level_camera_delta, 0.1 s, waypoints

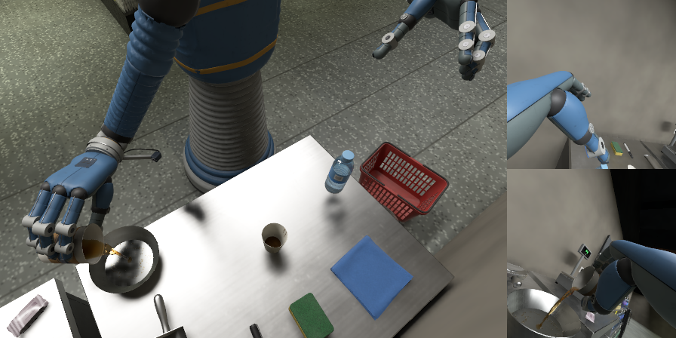R -383 667 234, -14 54 -83, -10 -84 -53, 63, tips 27 29 198, 37 119 199, 7 117 199, -22 115 194. L 381 408 585, -49 44 -75, -66 37 65, 154, tips 26 17 196, 37 -167 198, 7 -168 200, -22 -169 194. Camera 797, 2 83 56, 100 -2 0

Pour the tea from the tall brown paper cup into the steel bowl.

R512500498507496527485t500506500i500496500m500498499r500500500 L500500500500500500500
